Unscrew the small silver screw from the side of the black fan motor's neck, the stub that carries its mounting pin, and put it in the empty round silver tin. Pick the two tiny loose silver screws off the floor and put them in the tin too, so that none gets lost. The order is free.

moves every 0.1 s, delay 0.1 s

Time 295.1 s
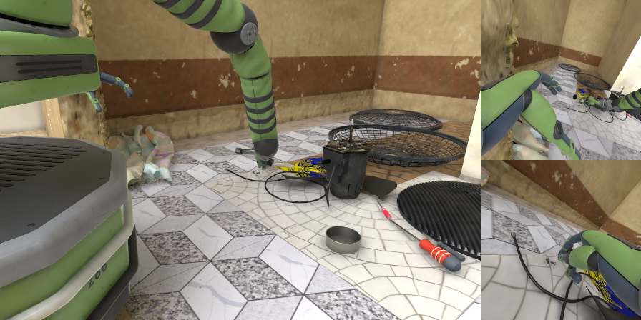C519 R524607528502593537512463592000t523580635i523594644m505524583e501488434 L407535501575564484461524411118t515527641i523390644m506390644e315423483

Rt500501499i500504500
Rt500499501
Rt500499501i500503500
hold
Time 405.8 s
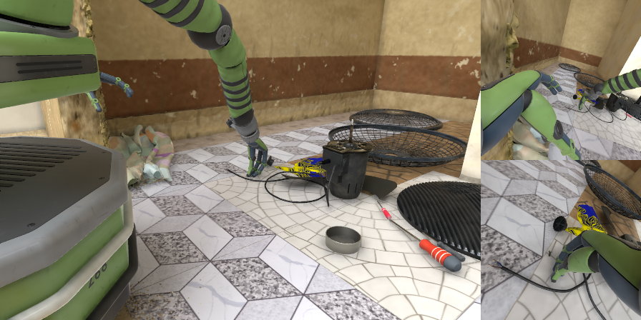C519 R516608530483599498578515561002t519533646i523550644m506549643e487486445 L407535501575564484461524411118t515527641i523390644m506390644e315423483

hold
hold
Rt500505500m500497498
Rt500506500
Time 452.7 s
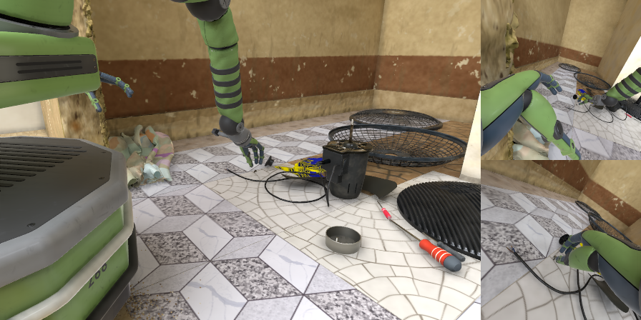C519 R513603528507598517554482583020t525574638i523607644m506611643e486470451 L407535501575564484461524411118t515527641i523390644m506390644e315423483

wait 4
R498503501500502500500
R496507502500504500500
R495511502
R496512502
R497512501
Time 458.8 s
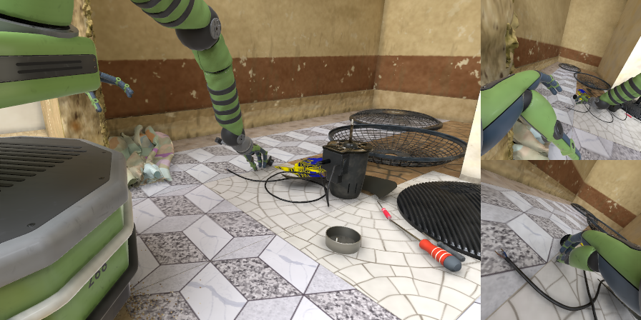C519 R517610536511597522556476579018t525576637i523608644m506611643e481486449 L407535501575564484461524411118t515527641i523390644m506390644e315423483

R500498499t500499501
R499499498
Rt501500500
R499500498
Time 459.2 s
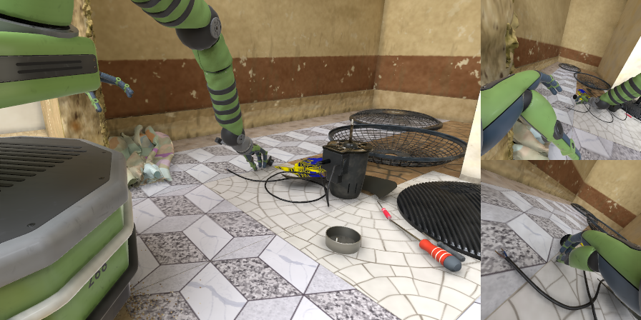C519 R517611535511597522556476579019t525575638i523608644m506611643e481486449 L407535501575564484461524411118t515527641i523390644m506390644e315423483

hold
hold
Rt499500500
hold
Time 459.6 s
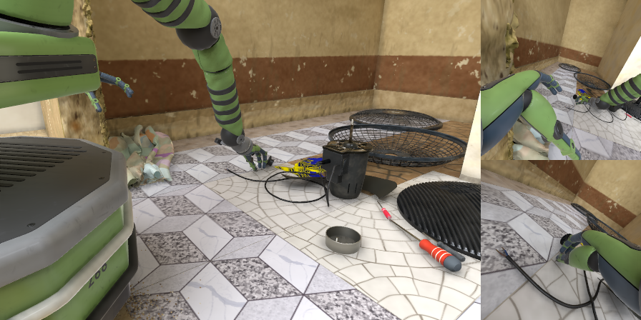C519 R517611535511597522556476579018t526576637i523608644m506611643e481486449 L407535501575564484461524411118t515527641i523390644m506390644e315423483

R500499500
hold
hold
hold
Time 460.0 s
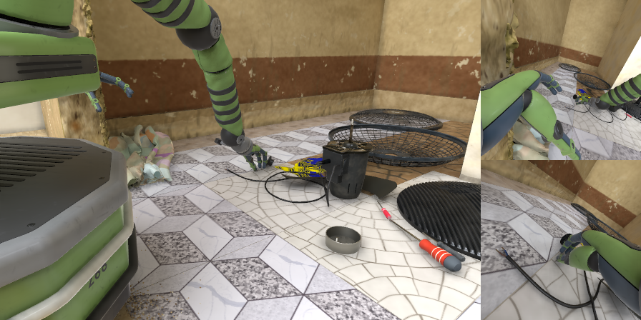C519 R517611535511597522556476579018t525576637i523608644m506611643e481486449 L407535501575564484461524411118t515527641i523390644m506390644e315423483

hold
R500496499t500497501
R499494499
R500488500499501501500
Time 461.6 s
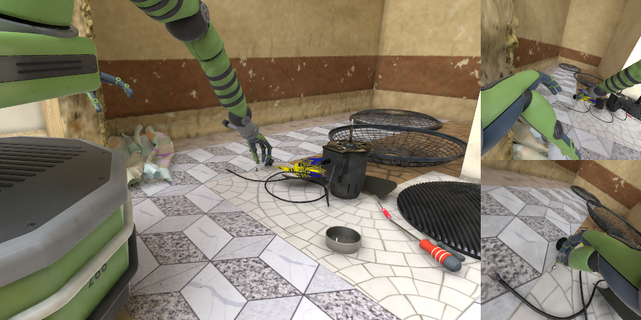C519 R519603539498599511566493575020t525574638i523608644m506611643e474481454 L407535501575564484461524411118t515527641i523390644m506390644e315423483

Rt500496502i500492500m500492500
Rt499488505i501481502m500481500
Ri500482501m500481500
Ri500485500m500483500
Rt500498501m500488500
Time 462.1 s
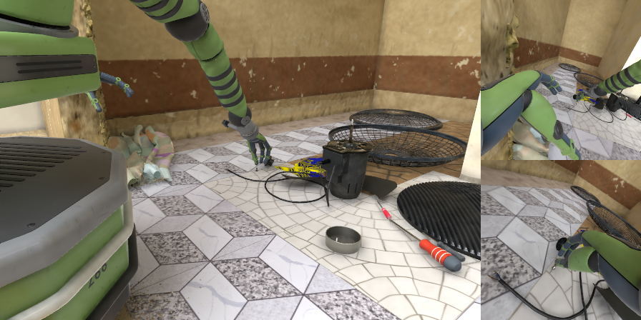C519 R519603539498599511566493575013t524565642i524592645m506594643e473481454 L407535501575564484461524411118t515527641i523390644m506390644e315423483

Rt500498500i500496499
Rt499494500
Rt499493501
hold
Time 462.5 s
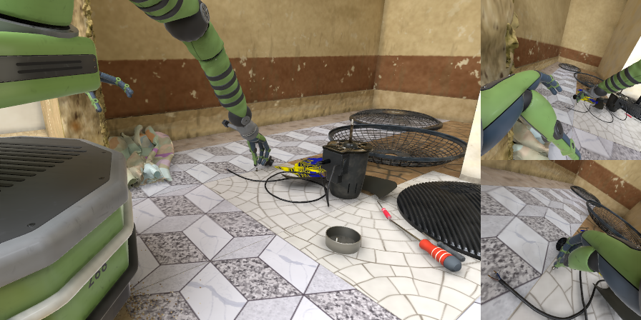C519 R519603539498599511566493575008t524560643i523584644m506583643e473481454 L407535501575564484461524411118t515527641i523390644m506390644e315423483

hold
R499501498
R498504496
R498508496
R499510497
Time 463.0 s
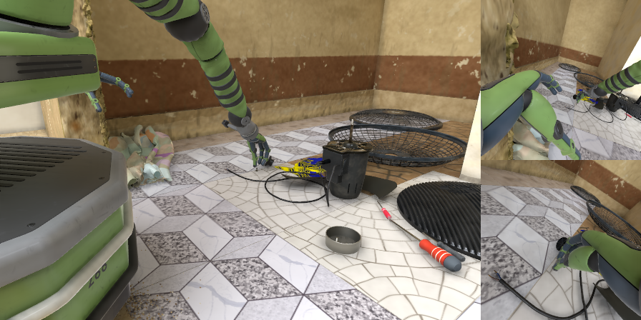C519 R518603539498599511566493575013t523556644i523584644m506583643e474481454 L407535501575564484461524411118t515527641i523390644m506390644e315423483

R500510499
R500509499
R500506500
R500504500
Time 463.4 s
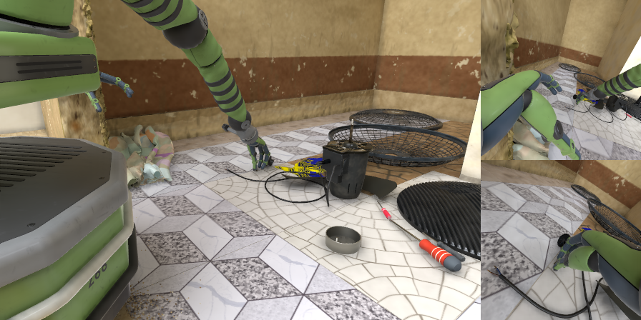C519 R518607538498599511566493575013t523556644i523584644m506582643e472486453 L407535501575564484461524411118t515527641i523390644m506390644e315423483

R500501501
hold
R500499501
hold
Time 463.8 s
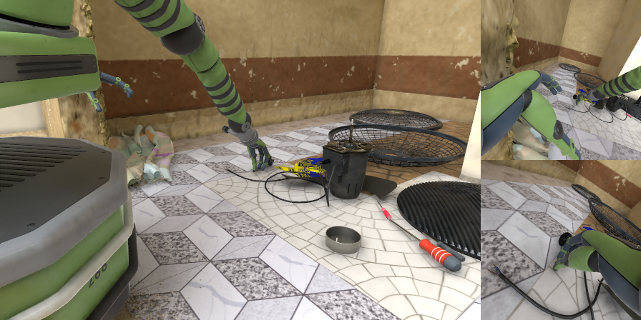C519 R518608539498599511566493575013t523556644i523584644m506582643e471489452 L407535501575564484461524411118t515527641i523390644m506390644e315423483

hold
hold
hold
hold
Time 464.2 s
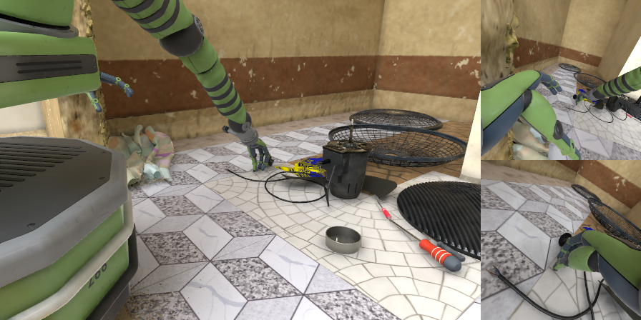C519 R518608539498599511566493575013t523556644i523584644m506582643e470490452 L407535501575564484461524411118t515527641i523390644m506390644e315423483

hold
hold
R500498498
hold
R500498498
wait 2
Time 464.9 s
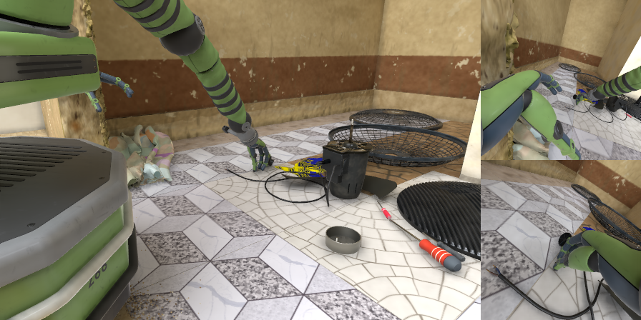C519 R518608539498599511566493575013t523556644i523584644m506582643e471489452 L407535501575564484461524411118t515527641i523390644m506390644e315423483

hold
R501498501
R501498502
hold
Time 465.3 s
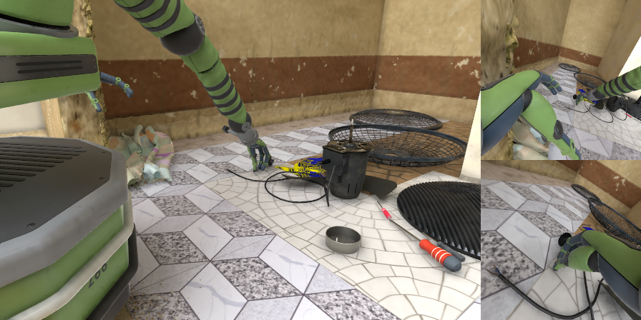C519 R519608539498599511566493575013t523556644i523584644m506582643e471489452 L407535501575564484461524411118t515527641i523390644m506390644e315423483

hold
hold
hold
R500498499
hold
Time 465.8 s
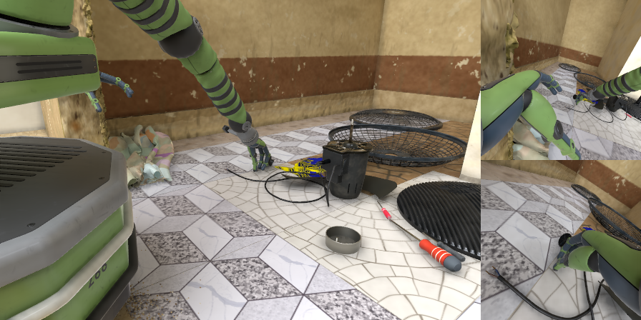C519 R519608539498599511566493575013t523556644i523584644m506582643e470490452 L407535501575564484461524411118t515527641i523390644m506390644e315423483

hold
hold
Ri501497500
hold
Ri501497500
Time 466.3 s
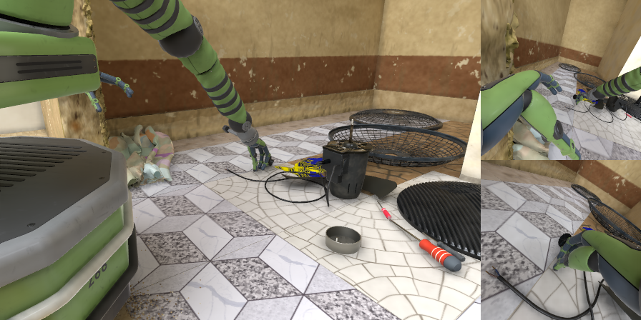C519 R519608539498599511566493575013t523556644i523584644m506582643e470490452 L407535501575564484461524411118t515527641i523390644m506390644e315423483

Ri500497500
hold
Ri500497500
hold
Ri500498500
Ri500498500
Ri500498500
Ri500498500
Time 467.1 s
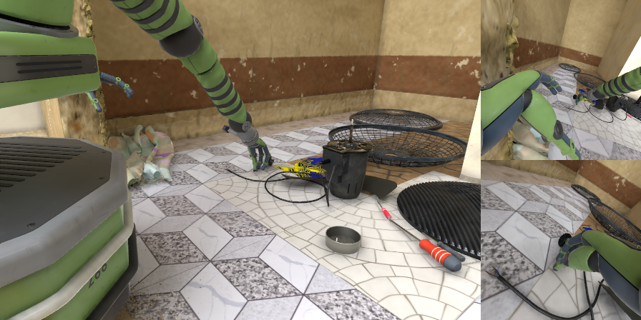C519 R519608539498599511566493575009t523556644i524577644m506582643e470490452 L407535501575564484461524411118t515527641i523390644m506390644e315423483

Ri499498500
Ri499498500
Ri499498500
Ri500498500
Ri500497500
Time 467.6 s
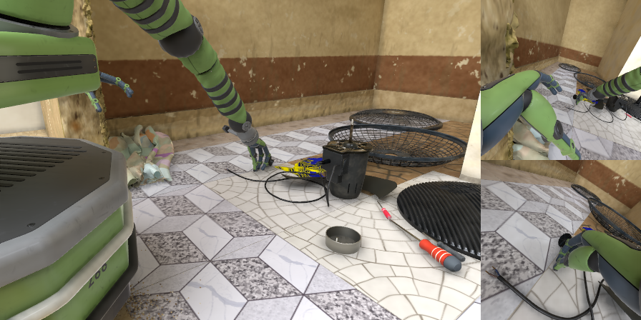C519 R519608539498599511566493575008t523555644i523574644m506582643e470490452 L407535501575564484461524411118t515527641i523390644m506390644e315423483

hold
Rt500501500
Rt500502499i501498500
hold
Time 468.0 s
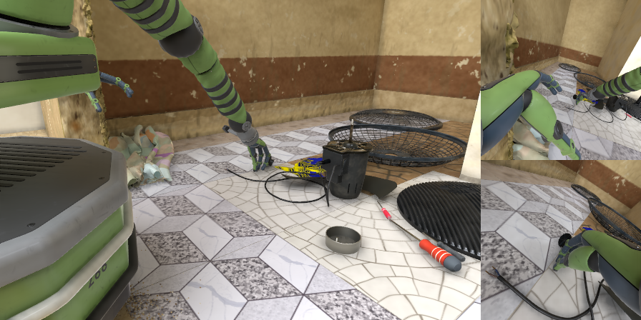C519 R519608539498599511566493575008t523555644i523573644m506582643e470490452 L407535501575564484461524411118t515527641i523390644m506390644e315423483

Ri500497500
Rt500501500
Rt499500500i499497499
hold
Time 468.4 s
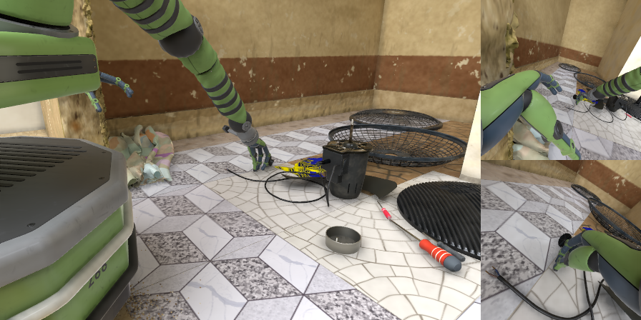C519 R519608539498599511566493575007t523555644i524572644m506582643e470490452 L407535501575564484461524411118t515527641i523390644m506390644e315423483

hold
hold
hold
R500497499
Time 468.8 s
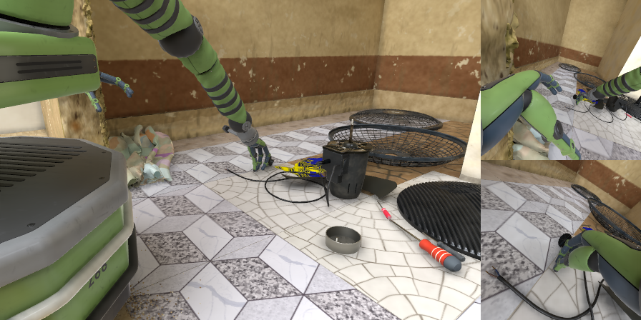C519 R519608539498599511566493575008t522554644i524571644m506582643e470490452 L407535501575564484461524411118t515527641i523390644m506390644e315423483

R500495499
R500492499
R500490499
R500487499
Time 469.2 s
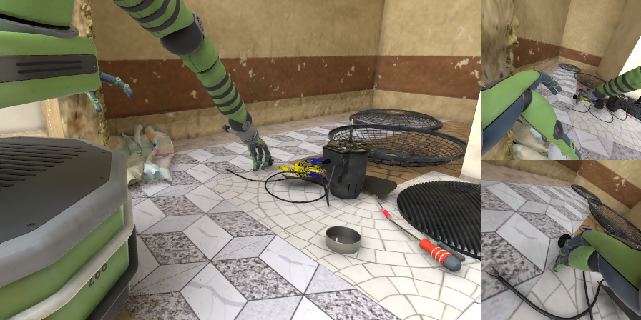C519 R519607539498599511566493575008t522554644i524571644m506582643e471488452 L407535501575564484461524411118t515527641i523390644m506390644e315423483

R500485500
R499487500
hold
hold
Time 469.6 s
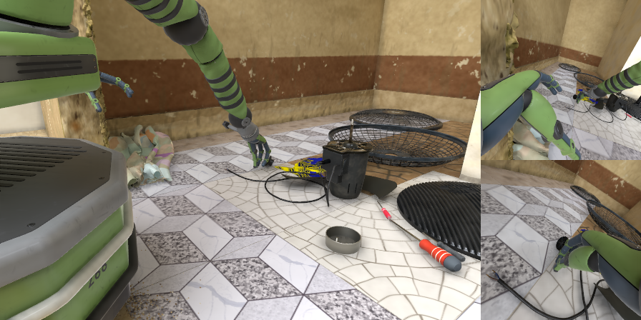C519 R519604539498599511566493575008t522554644i524571644m506582643e473482454 L407535501575564484461524411118t515527641i523390644m506390644e315423483

hold
hold
hold
R499498492500501500500
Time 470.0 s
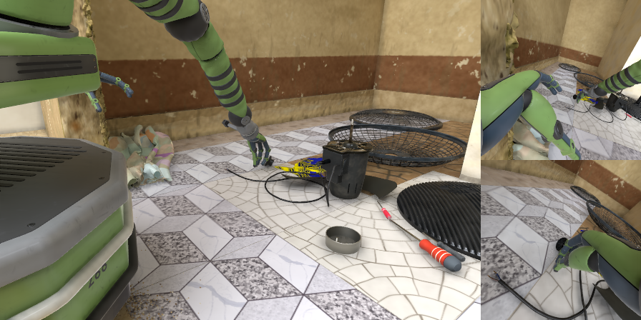C519 R519603539498599511566493575008t522554644i524571644m506582643e473481454 L407535501575564484461524411118t515527641i523390644m506390644e315423483

R496497483500503499500e520478499
R492496467501506498500e528464500
R485494454501509496500e528455499
R482492442501511496500e523453500
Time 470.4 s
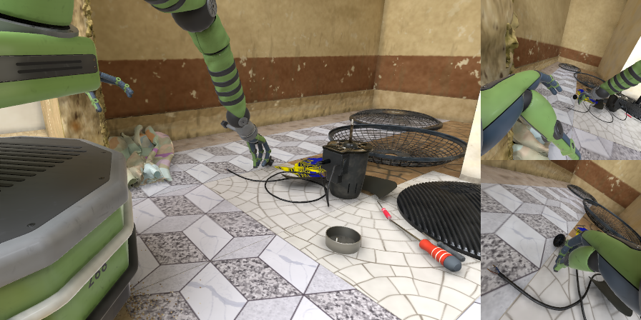C519 R518603535500599511568492573008t522554644i524571644m506582643e478476454 L408535501575564484461524411118t515527641i523390644m506390644e315423483

R482491435501512496500
R487493430500514496500
R493495427500515496500
R498496425500517496500
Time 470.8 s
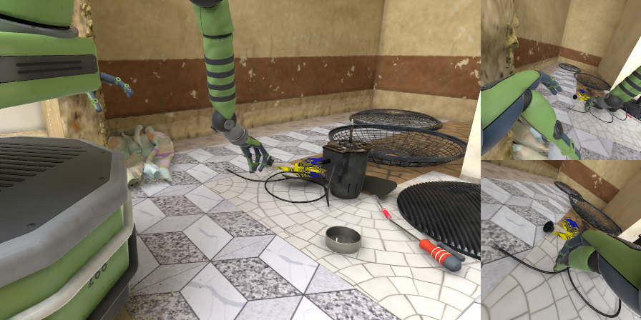C519 R513600514506599512577487563008t522554644i524571644m506582643e485462454 L407535501575564484461524411118t515527641i523390644m506390644e315423483

R502498423499517497500
R503498423499518497500
R505498423499518497500
R509498424499518497500
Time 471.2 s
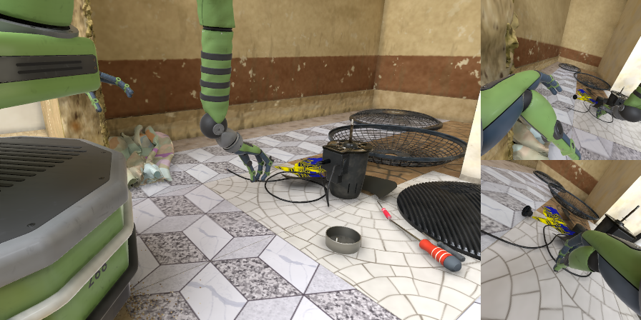C519 R513600494511599511585485550008t522554644i524571644m506582643e488457452 L407535501575564484461524411118t515527641i523390644m506390644e315423483

R515498426499517497500
R524497430499517497500
R531496433499517497500e526501483
R536496435499517498500
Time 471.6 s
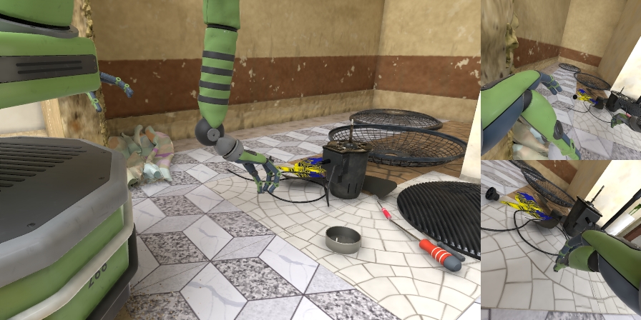C519 R519599468516598507593482531008t522554644i524571644m506582643e493456449 L408535501575564484461524411118t515527641i523390644m506390644e315423483

R539496435499517498500
R540496437499517498500
R542496439499516498500
R544497445499515498500
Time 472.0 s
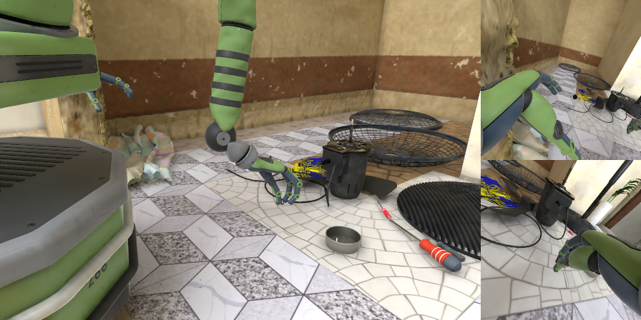C519 R530598449519598504597480514008t522554644i524571644m506582643e502456443 L407535501575564484461524411118t515527641i523390644m506390644e315423483

R548497450498513499500
R550497456498512499500
R552497460497511499500
R550499464498510500500
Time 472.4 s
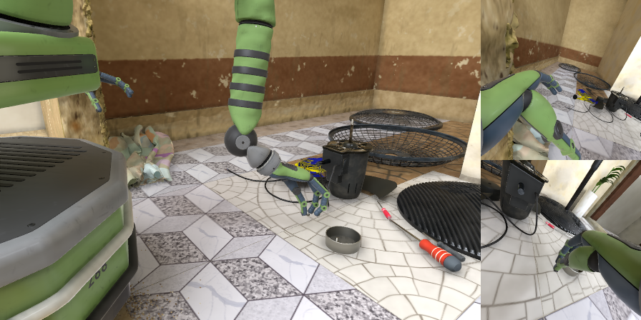C519 R545598433521598499598479501008t522554644i524571644m506582643e510455436 L408535501575564484461524411118t515527641i523390644m506390644e315423483

R546502468498509500500
R536507475498507500500
R524512484
R513517491e506519490
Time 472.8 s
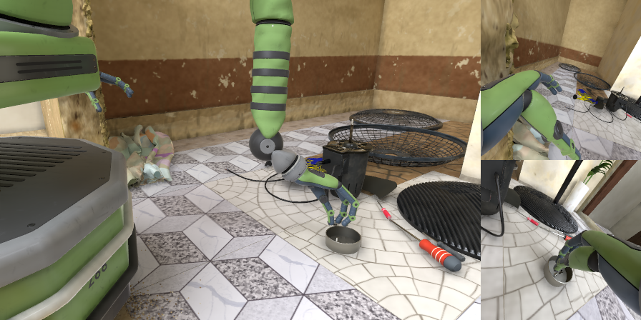C519 R558599423520598495598479492008t522554644i524571644m506582643e516456430 L408535501575564484461524411118t515527641i523390644m506390644e315423483

R506520496e503522493
R502519498e502521494
R500516500e499518498
R500511499e498513500
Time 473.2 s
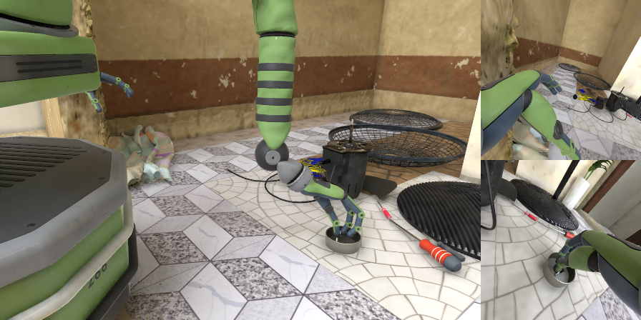C519 R560605422520598494597479491008t522554644i524571644m506582643e517461427 L408536501575564484461524411118t515527641i523390644m506390644e315423483

R500506500e498508501
hold
hold
hold
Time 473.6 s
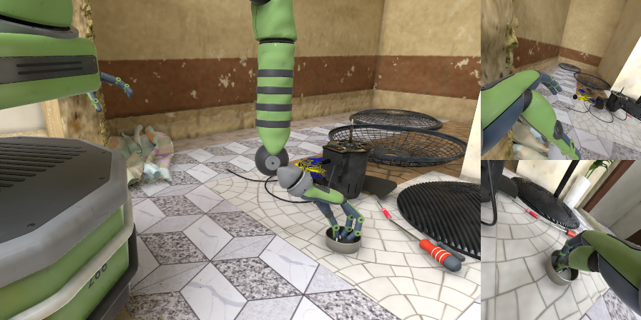C519 R561608422520598494597479491008t522554644i524571644m506582643e517465427 L408535501575564484461524411118t515527641i523390644m506390644e315423483

hold
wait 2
R500500500
hold
hold
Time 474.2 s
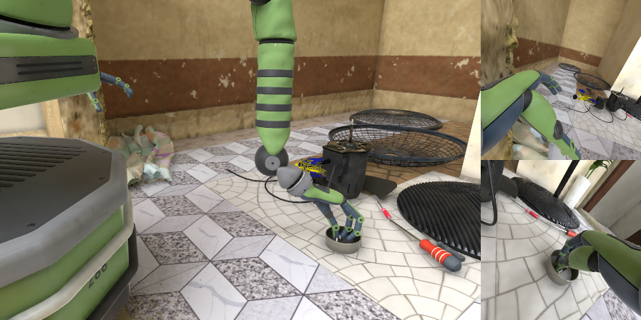C519 R561608422520598494597479491008t522554644i524571644m506582643e517465427 L408535501575564484461524411118t515527641i523390644m506390644e315423483

hold
Rt501501500i499503500
Rt502500500
hold
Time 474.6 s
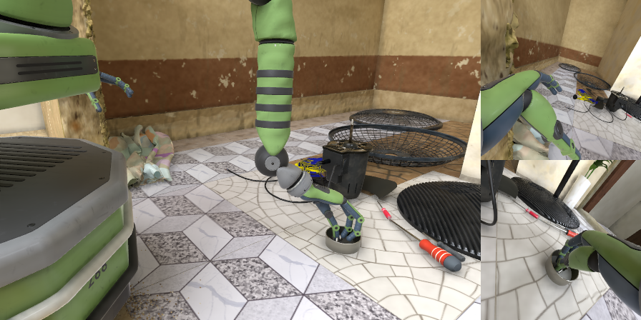C519 R561608422520598494597479491008t522554644i523571644m506582643e517465427 L408535501575564484461524411118t515527641i523390644m506390644e315423483

Ri500503500
hold
Rt500498501i501503500
Rt499498501i501503500
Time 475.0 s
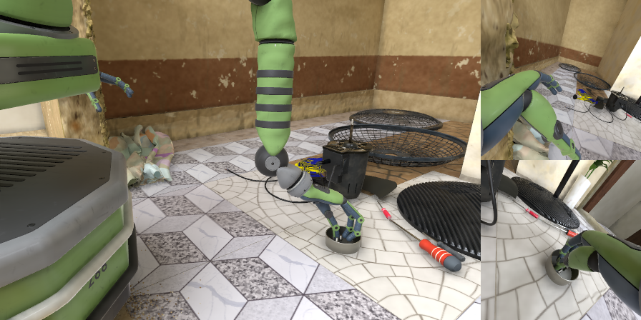C519 R560608422520598494597479491010t523555644i523576644m506582643e517465427 L408535501575564484461524411118t515527641i523390644m506390644e315423483

hold
Rt498499500
Rt498501500
Rt499503499
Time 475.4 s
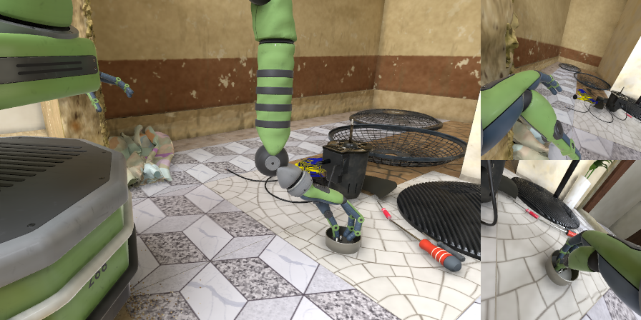C519 R561608422520598494597479491011t523554644i524578644m506582643e517465427 L407535501575564484461524411118t515527641i523390644m506390644e315423483

hold
R500499500t501502499
Rt502501500
Rt502499500
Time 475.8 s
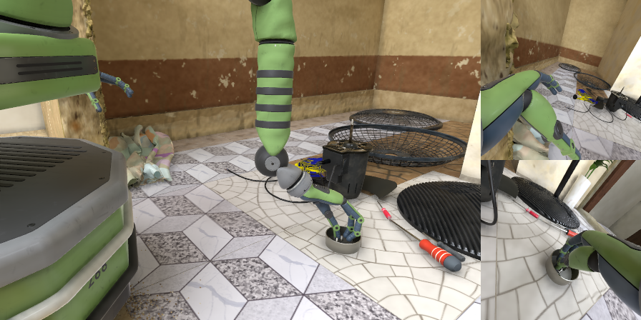C519 R560608422520598494597479491009t522557643i524578644m506582643e517465427 L408535501575564484461524411118t515527641i523390644m506390644e315423483

Rt501498501i500501500
Rt500499500
Rt499499500
hold
Ri499500500
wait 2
R500495500t500501500
R500491500
R500482501
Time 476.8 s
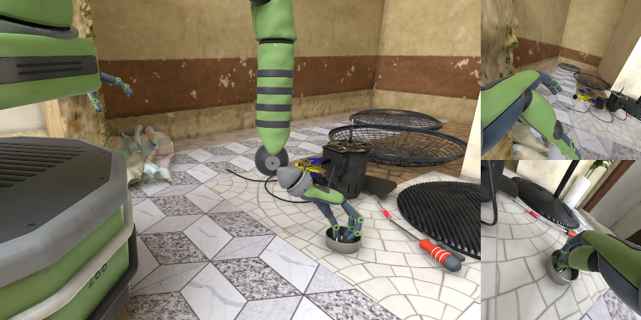C519 R560608422520598494597479491011t523555644i523579644m506582643e517465427 L408535501575564484461524411118t515527641i523390644m506390644e315423483

R500475500
R501467501
R500464500
R500467500
